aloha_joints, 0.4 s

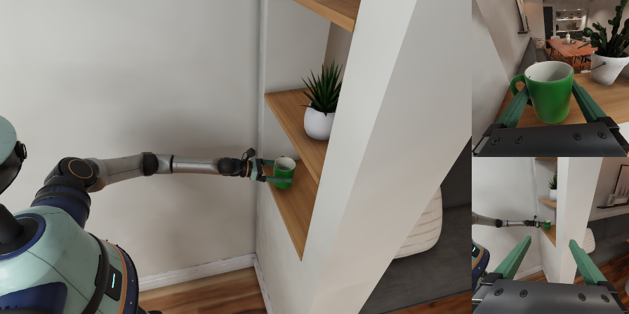R joints 32 57 18 90 -55 90 -37, 436 -342 342, 40 90 -16, 90 -42 -11, 80. L joints 41 46 -44 74 25 -10 -144, 701 338 78, 97 -17 -20, -16 -99 4, 78. Torso joints 433. Camera 384 -363 800, 14 75 -65, 98 -21 -4
[0.713, 0.800, -0.761, 1.289, 0.438, -0.176, -2.521, 0.98, 0.566, 0.999, 0.309, 1.565, -0.964, 1.575, -0.637, 1.00, 0.433]

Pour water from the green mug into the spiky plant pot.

[0.977, 0.835, -1.176, 1.366, 0.685, -0.149, -2.474, 0.69, 0.564, 0.999, 0.312, 1.566, -0.963, 1.576, -0.638, 1.00, 0.434]
